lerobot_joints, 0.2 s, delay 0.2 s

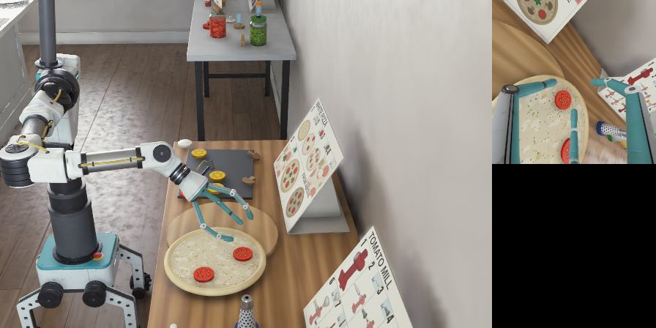R joints 57 91 -49 102 -123 48 -75, 645 -586 109, 74 -28 -61, -2 -92 40, 79, tips 0 -47 199, 40 23 200, -39 23 200. Torso joints 252. Base. Camera 607 -1894 1066, 4 86 -50, 100 -4 0
{"j1.pos": 56.7, "j2.pos": 91.5, "j3.pos": -48.8, "j4.pos": 101.9, "j5.pos": -123.4, "j6.pos": 47.9, "j7.pos": -75.2, "grip.pos": 45, "thumb_x.pos": 0.0, "thumb_y.pos": -46.7, "thumb_z.pos": 199.5, "index_x.pos": 39.6, "index_y.pos": 22.8, "index_z.pos": 199.6, "middle_x.pos": -39.4, "middle_y.pos": 23.2, "middle_z.pos": 199.5, "t1.pos": 251.8, "forward.pos": 0.0, "left.pos": 0.0, "turn_left.pos": 0.0}

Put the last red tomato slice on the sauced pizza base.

{"j1.pos": 59.0, "j2.pos": 98.6, "j3.pos": -52.8, "j4.pos": 115.8, "j5.pos": -116.1, "j6.pos": 43.2, "j7.pos": -80.0, "grip.pos": 46, "thumb_x.pos": 0.0, "thumb_y.pos": -47.1, "thumb_z.pos": 199.5, "index_x.pos": 40.1, "index_y.pos": 23.0, "index_z.pos": 199.7, "middle_x.pos": -40.2, "middle_y.pos": 23.5, "middle_z.pos": 199.6, "t1.pos": 252.3, "forward.pos": 0.0, "left.pos": -0.1, "turn_left.pos": 0.0}
